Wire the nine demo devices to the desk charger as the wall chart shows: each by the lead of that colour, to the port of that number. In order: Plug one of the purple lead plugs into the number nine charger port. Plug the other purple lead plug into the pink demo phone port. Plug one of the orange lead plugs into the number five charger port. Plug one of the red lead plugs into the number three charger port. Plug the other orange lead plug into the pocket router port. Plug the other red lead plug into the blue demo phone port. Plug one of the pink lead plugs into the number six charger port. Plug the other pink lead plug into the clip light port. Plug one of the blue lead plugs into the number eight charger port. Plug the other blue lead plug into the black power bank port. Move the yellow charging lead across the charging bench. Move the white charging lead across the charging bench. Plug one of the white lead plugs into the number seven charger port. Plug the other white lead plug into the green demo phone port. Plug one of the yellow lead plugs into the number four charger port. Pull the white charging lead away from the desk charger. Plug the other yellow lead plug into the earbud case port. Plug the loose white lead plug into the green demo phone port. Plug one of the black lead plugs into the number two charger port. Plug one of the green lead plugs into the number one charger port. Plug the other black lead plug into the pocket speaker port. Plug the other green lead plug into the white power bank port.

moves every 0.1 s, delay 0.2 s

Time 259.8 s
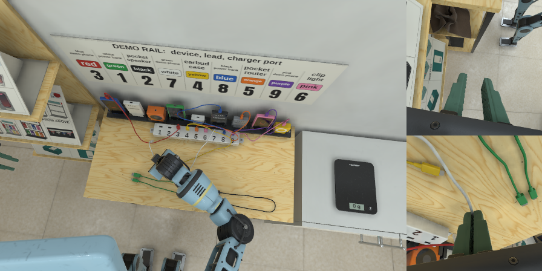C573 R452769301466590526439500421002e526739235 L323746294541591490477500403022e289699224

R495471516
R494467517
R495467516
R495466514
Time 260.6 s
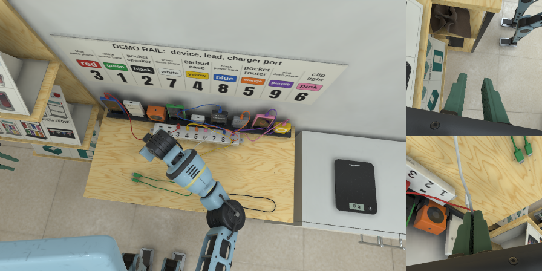C573 R448741314466591526439500421002e516722248 L323746294541591490477500403022e290699224

R497473505
R498480504
R498486502
R499493501
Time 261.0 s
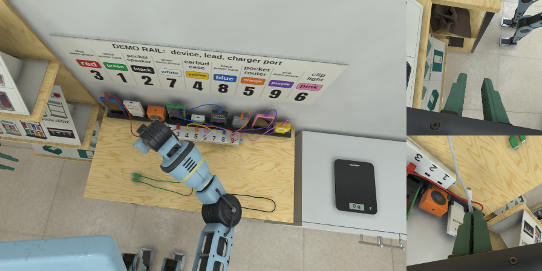C573 R447729316466591526439500421002e513716250 L323746294541591490477500403022e290699224

hold
hold
hold
hold
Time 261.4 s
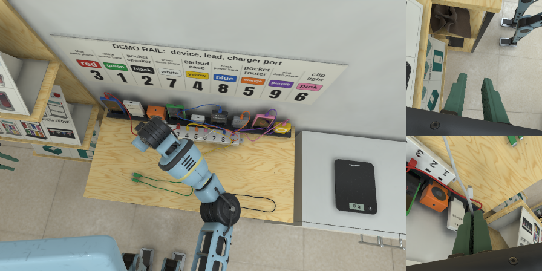C573 R446727316466590526439500421002e512713251 L323746294541591490477500403022e290699224

hold
R496504493500499500500
R490509485500497500500
R486516480500496500500
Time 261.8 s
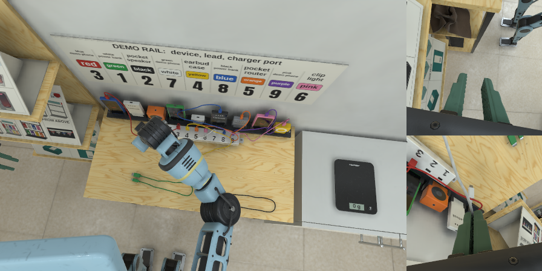C573 R446727315466590526440500420002e512714251 L323746294541591490477500403022e289699224

R485522479499495500500
R488528484499495500500e503516494
R492533490500495500500
R497536495500495500500
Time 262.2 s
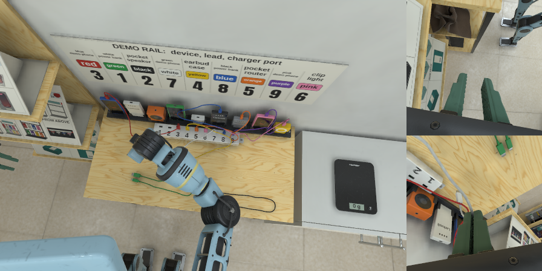C573 R440735308465591523444500417002e512719250 L323746294541591490477500403022e289699224

R501537498500495500500
R505536499500495500500
R508535498500495500500
R513533496500495500500
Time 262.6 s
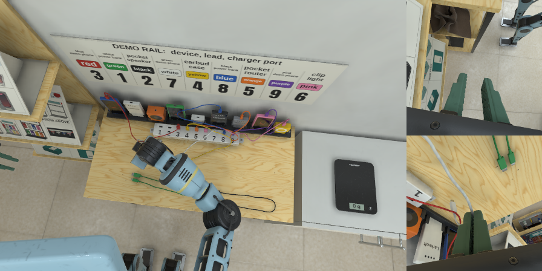C573 R440753306463591520452500412002e515729245 L323746294541591490477500403022e289699224

R518532494500496500500
R521530494
R522529494
R522529493
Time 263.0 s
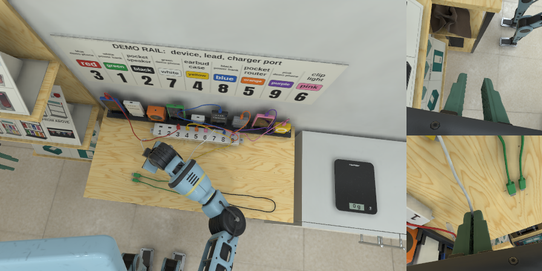C573 R446765304462591518457500410002e519734241 L323746294541591490477500403022e289699224

R522528493
R519523494
R515518495
R511513496
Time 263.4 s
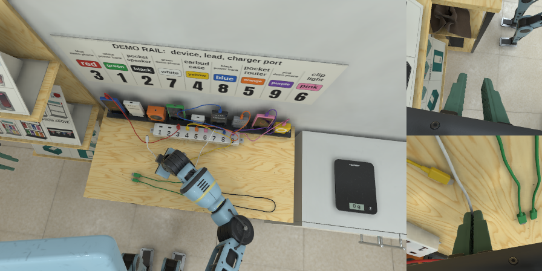C573 R456778301462591518457500410002e526740234 L323746294541591490477500403022e289699224

R508509497500500500522
R505504499
hold
hold
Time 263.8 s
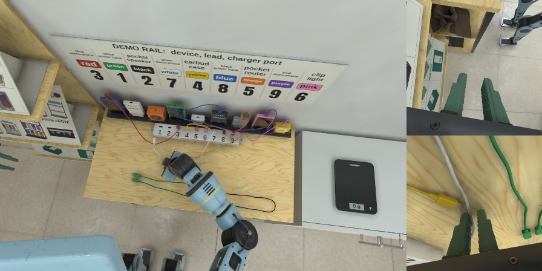C573 R460783300462591519457500410024e530742229 L323746294541591490477500403022e289699224

R499499500
R498491500
R497482500
R492473501500500500503
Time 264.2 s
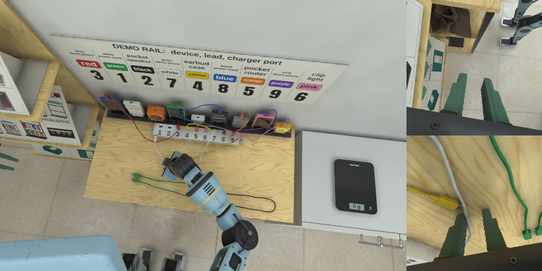C573 R460783300462591518457500410024e530742229 L323746294541591490477500403022e289699224

R485469502
R481474503e490487515
R480480503
R484486502
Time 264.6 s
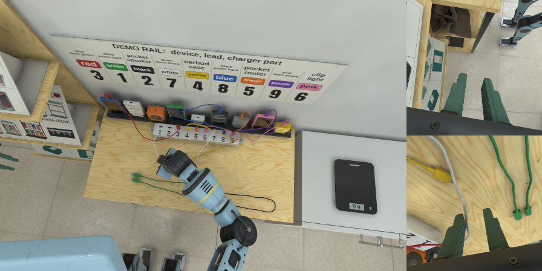C573 R455771300462591519457500410027e528739233 L323746294541591490477500403022e290699224

R489491501
R495495501
hold
hold
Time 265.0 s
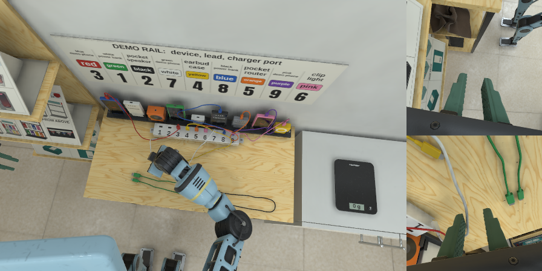C573 R449765301462591519457500410027e524735238 L323746294541591490477500403022e290699224

hold
hold
hold
hold
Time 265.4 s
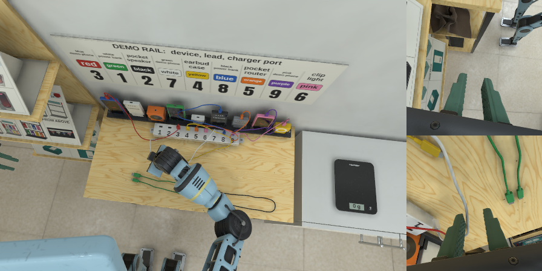C573 R449765301462591519457500410027e523735238 L323746294541591490477500403022e290699224

hold
R498494501
R497488503500501500500
R496487505500507500500
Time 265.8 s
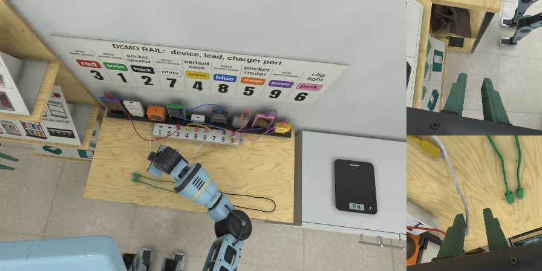C573 R449765301462591518457500410027e523735238 L323746294541591490477500403022e290699224

R497490506500513500500
R497493506500516500500
R497494507500517500500
R496495508500518500500
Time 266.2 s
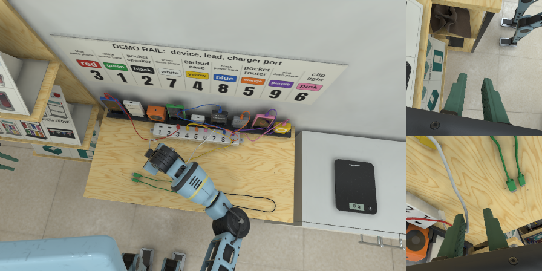C573 R448760303465591523445500417027e522733240 L323746294541591490477500403022e289699224

R497496509500518500500
R497498509500517500500
R497499510500517500500
R497500510500518499500
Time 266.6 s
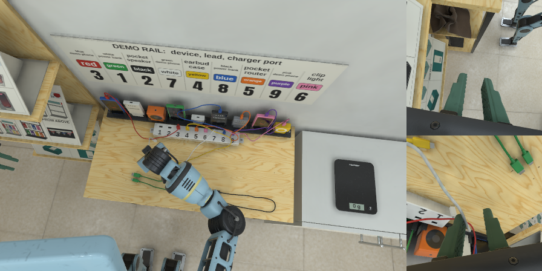C573 R446758307472591532424500434027e518733241 L323746294541591490477500403022e290699224

R497501509500518499500
R496501509500517500500
R497502509500517500500
R498504508501517500500
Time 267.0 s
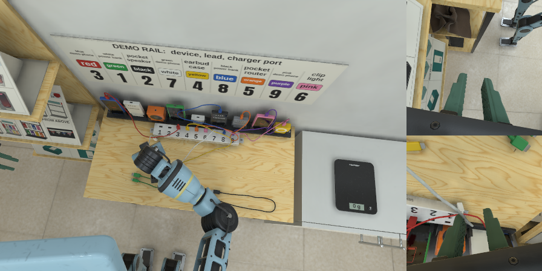C573 R445758311482591538410500457027e512733243 L323746294541591490477500403022e290699224

R499506507501518500500
R499507506500518500500
R499508505500516500500
R499511503500511499500
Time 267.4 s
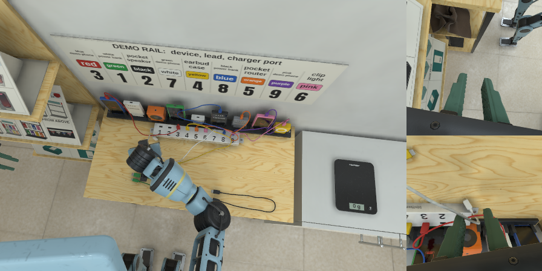C573 R444760315493591542401500483027e506734245 L323746294541591490477500403022e290699224

R499513502500506500500
R500513502500503500500e499502499
R500510501
R500505501
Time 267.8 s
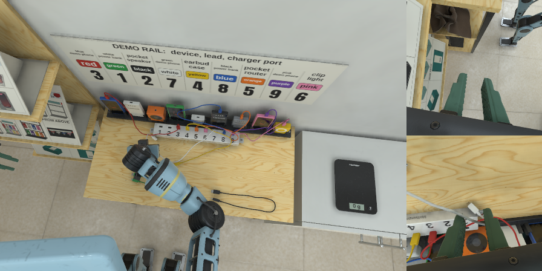C573 R444765316499591542400500498027e502736245 L323746294541591490477500403022e290699224

hold
hold
hold
R497501504498498500500
R494503509495496500500
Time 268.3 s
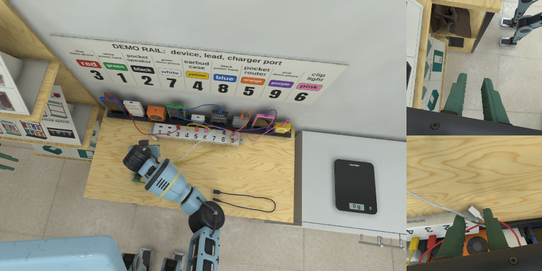C573 R444767316500591542400500498027e502736244 L323746294541591490477500403022e289699224

R493504515493493499500
R493506518492492499500
R494507517492493500500
R497507514493494500500
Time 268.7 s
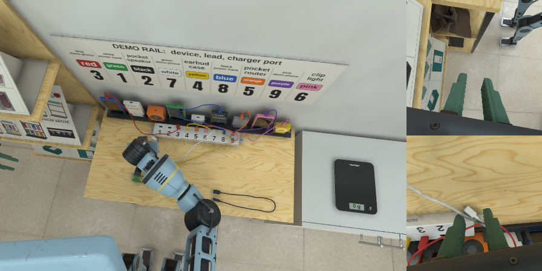C573 R442768320498593536400501492027e497733247 L323746294541591490477500403022e289699224

R499505511495495499500
R499503507497496499500
R499501503498498500500
R500501501
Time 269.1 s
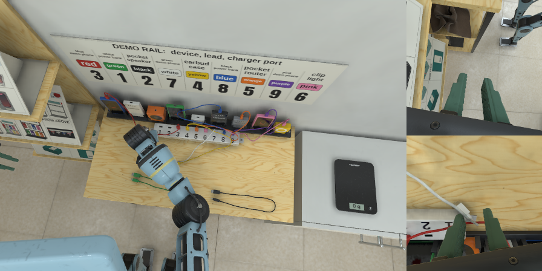C573 R440771327495597525402500483027e488726250 L323746294541591490477500403022e290699224

hold
hold
R500500500500500500473
hold
hold
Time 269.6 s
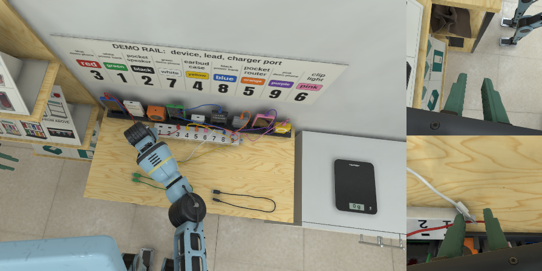C573 R440772327495597523402500481027e486725251 L323746294541591490477500403022e290699224

hold
hold
hold
R499500502502501500500
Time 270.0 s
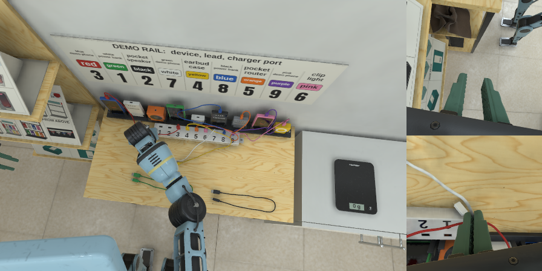C573 R440772327495597523402499481002e486725251 L323746294541591490477500403022e290699224

R496499504504501500500
R494498507505502501500
R493497511507503501500
R494496514509503501500
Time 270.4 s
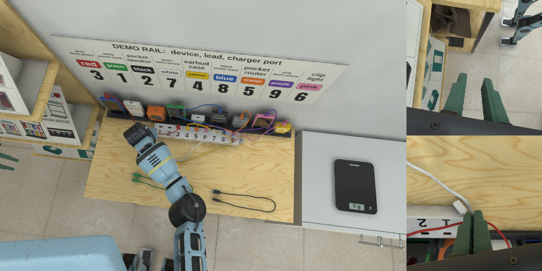C573 R439771329495596527402500482002e485725251 L323746294541591490477500403022e290699224

R496496515509502502500
R498497514508502502500
R499497512507503501500
R499498509506502500500
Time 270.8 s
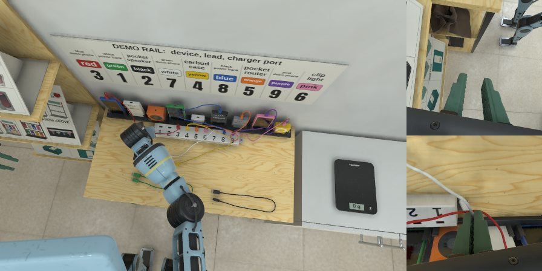C573 R436770334494592538401500485002e485725250 L323746294541591490477500403022e289699224

R500498507505501500500
R501499505
hold
hold
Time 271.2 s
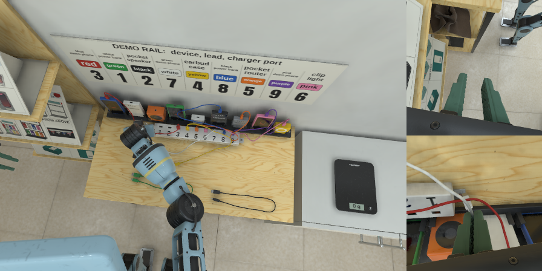C573 R436769338495589546401500489002e484725250 L323746294541591490477500403022e289699224

hold
hold
hold
hold
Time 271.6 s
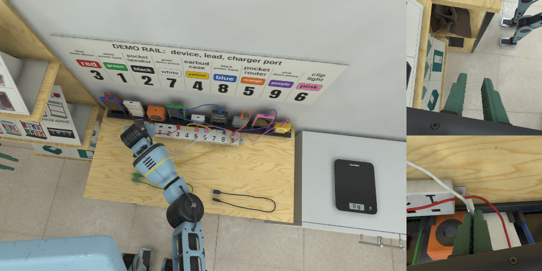C573 R436769339495588547401500489002e484725250 L323746294541591490477500403022e289699224

R500492500
R500482501
R500472501
R499467500501500501500
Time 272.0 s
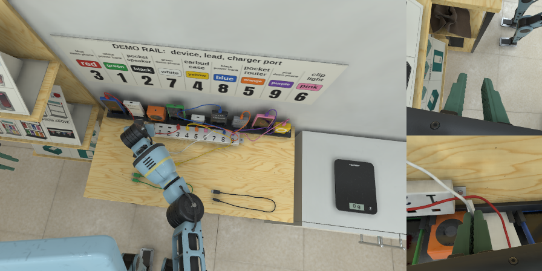C573 R436768339495588547401500489002e484725251 L323746294541591490477500403022e290699224

R498465496503498501500e513491504
R496468490505495501500e519497502
R492480481506493502500e522509497
R489490472507493503500
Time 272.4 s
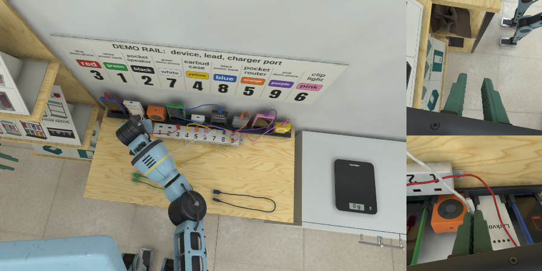C573 R436752338493587550401500486002e490720252 L323746294541591490477500403022e290699224

R487498467507493503500
R487502467507493502500
R488511471507492502500
R490520476507492502500
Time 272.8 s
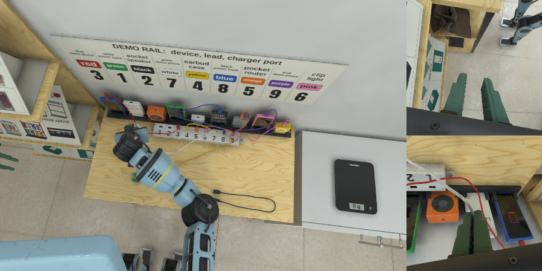C573 R432748327485581557403498477002e497727250 L323746294541591490477500403022e290699224

R494527486507493502500
R496531495507493503500e513519486
R497530500506493503500
R499526501505494502500
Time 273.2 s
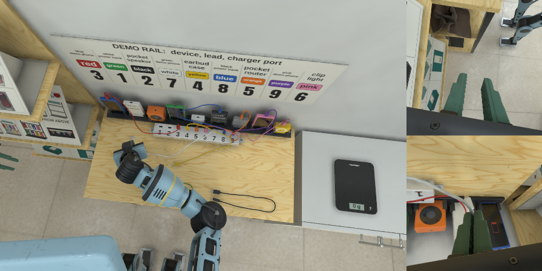C573 R427755317477574563406499466002e504737243 L323746294541591490477500403022e289699224

R499520501504496501500
R500513501503497501500
R500507501
hold
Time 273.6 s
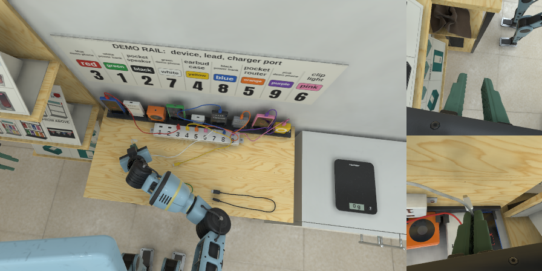C573 R426767318468567567410500457002e508744238 L323746294541591490477500403022e289699224

hold
hold
R500504498
R500508496
R500510493
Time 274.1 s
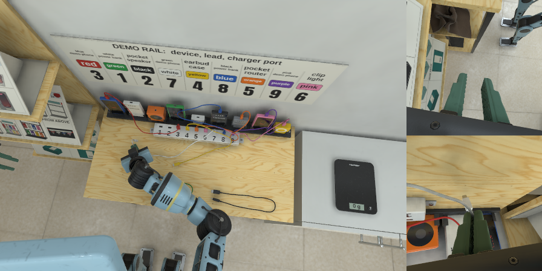C573 R427769318467567567410499457002e508744237 L323746294541591490477500403022e289699224

R501510489499501499500
R502510486494504497500
R502510485488507495500
R502511486485508494500
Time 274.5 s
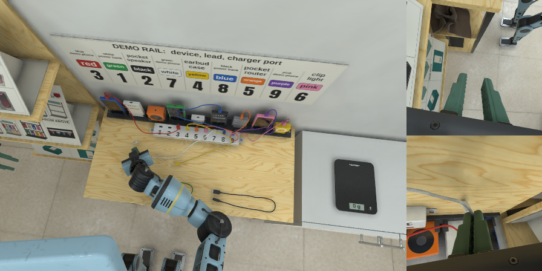C573 R427773314469569566409500458002e508747236 L323746294541591490477500403022e290699224

R503513488485508494500e486494508
R503513491486507495500
R503511495489505495500
R501509497492504496500
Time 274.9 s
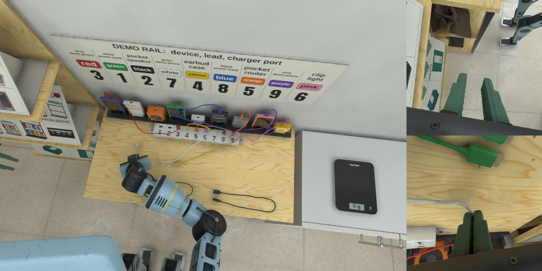C573 R428778308481582554405499468002e503746238 L323746294541591490477500403022e290699224

R501507498494503498500
R501503499497502499500
R501501500
hold
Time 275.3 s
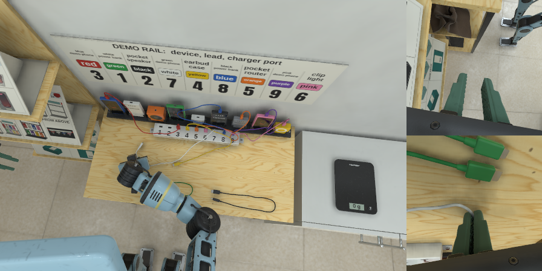C573 R428782307488589544403500474002e498744240 L323746294541591490477500403022e290699224

hold
hold
hold
hold
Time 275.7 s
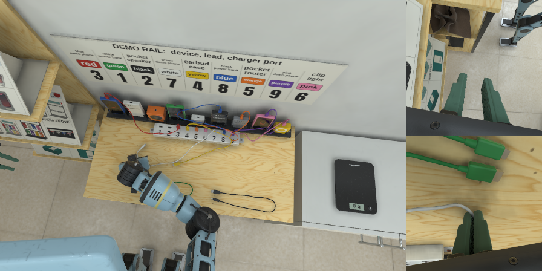C573 R429782307489590543403501475002e498744240 L323746294541591490477500403022e290699224

R498500502500496500500
R496500504500492500500
R494500505499489500500
R492500506499486501500
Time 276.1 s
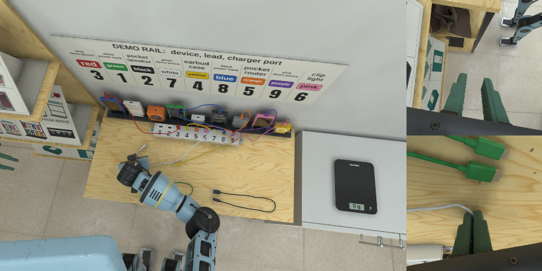C573 R428782307488590543404501472002e498744240 L323746294541591490477500403022e289699224

R492500506500485501500
R492500506500486500500
R493500505500487500500
R494500504500489500500
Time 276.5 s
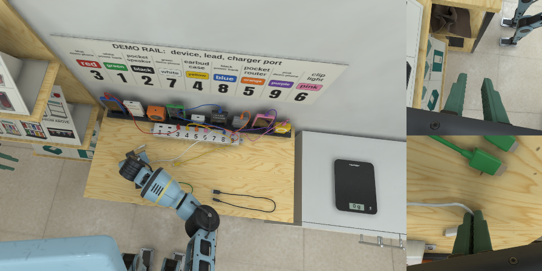C573 R425782310480590539411500454002e498742241 L323746294541591490477500403022e289699224

R496500504500492500500
R497500503500494500520
hold
R500500500500499500500
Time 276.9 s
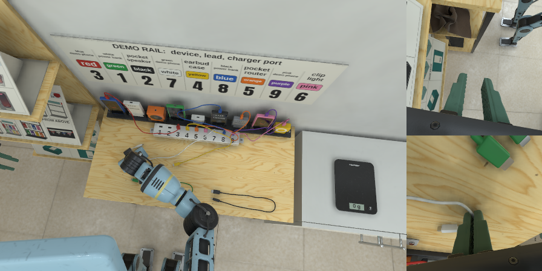C573 R423782312474590535420500440002e496740243 L323746294541591490477500403022e289699224

hold
hold
hold
hold
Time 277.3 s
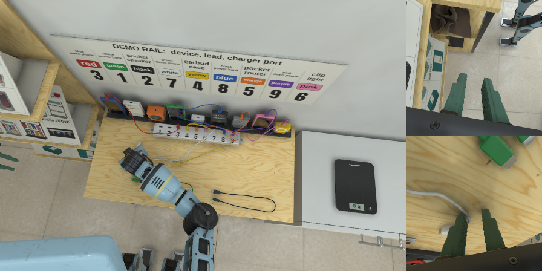C573 R422782312473590534422500437022e496739243 L323746294541591490477500403022e289699224

R501502501498500499500
R501503501497500498500
R501503501497500497500
R501503501497500498500
hold
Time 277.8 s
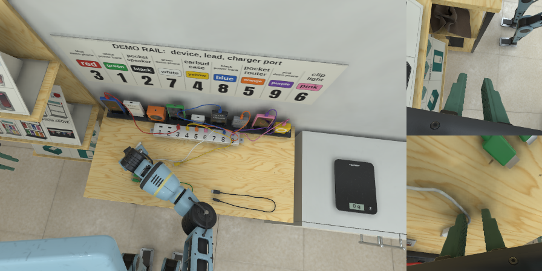C573 R423783312475592531422500437022e494738244 L323746294541591490477500403022e290699224

R500500500
hold
R500500500500500499478
hold
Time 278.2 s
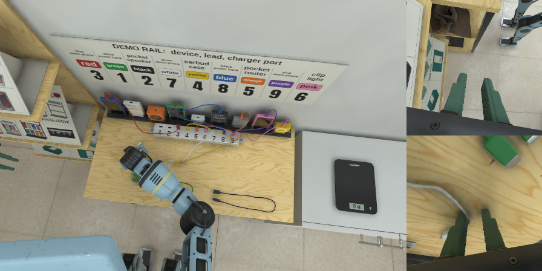C573 R423784312476592529422499438022e494738244 L323746294541591490477500403022e290699224

R500500500500500500500
hold
hold
hold
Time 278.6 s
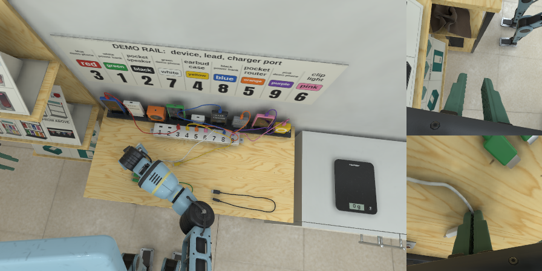C573 R423784312476593529422500438002e493738244 L323746294541591490477500403022e289699224

R499500501500499500500
R496500502500498500500
R493499502500497500500
R490499503500496500500
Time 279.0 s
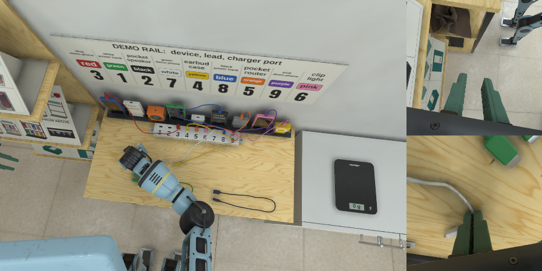C573 R423784313476593529423500437002e493738244 L323746294541591490477500403022e290699224

R490499504500495500500
R491499504500496500500
R493499503500497500500
R495500502500497500500
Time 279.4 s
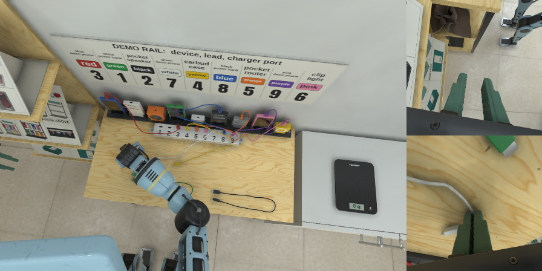C573 R419783314474593527427500432002e489736245 L323746294541591490477500403022e289699224

R497500501
hold
hold
R500500500
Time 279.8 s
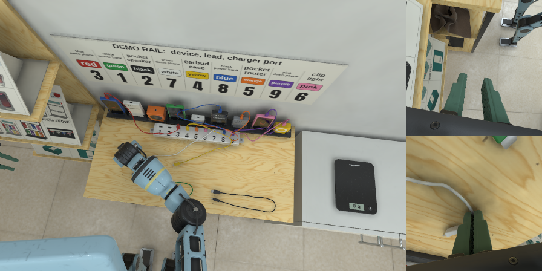C573 R417783315473593526429500430002e487735246 L323746294541591490477500403022e290699224

hold
R500500500500500500512
hold
hold
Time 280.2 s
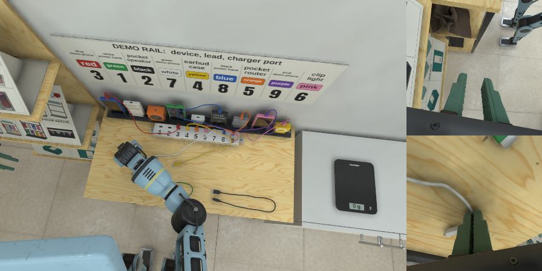C573 R417783315473593526429500430007e487735246 L323746294541591490477500403022e290699224

hold
R500495500
R500483500
R505469499501496500500e512488507
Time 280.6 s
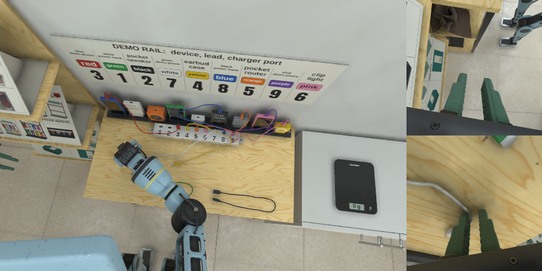C573 R417783315473593526429500430014e487734246 L323746294541591490477500403022e290699224

R515460497501487501500e524484508
R527461495500480502514
R541473493500476502500
R550486491500475501500
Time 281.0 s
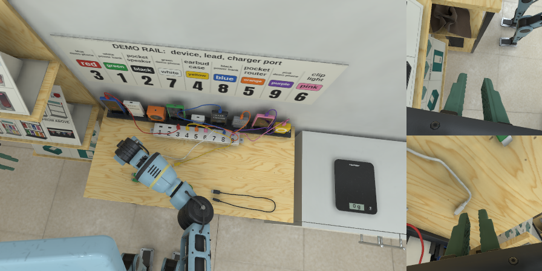C573 R423767314468592523442500419022e497729249 L323746294541591490477500403022e289698224

R554493490500475501500
R555496490500475501500
R556498490499475501500
R555499489499476502500
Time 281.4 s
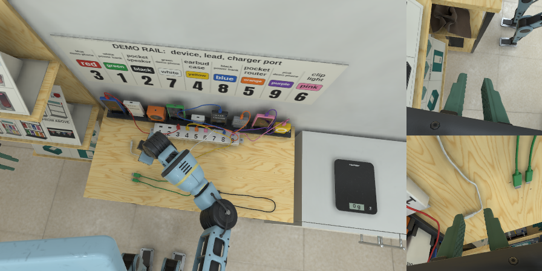C573 R443763310461592511472500404028e511728246 L323746294541591490477500403022e290698224

R555503489500476502500
R549511490500477501500
R533523493500481501500
R518530496500487501500
